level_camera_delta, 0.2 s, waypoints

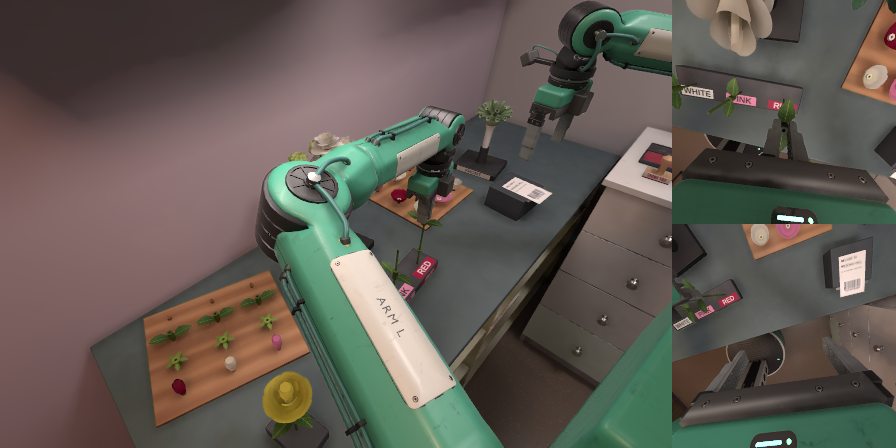R 409 352 640, 0 100 0, 81 0 59, 110. L 183 503 603, 1 100 0, 64 0 77, 10. Base. Camera 687, -2 65 76, 100 3 0

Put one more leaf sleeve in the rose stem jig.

R500501500500500500500 L500504500500502500498 B500500500
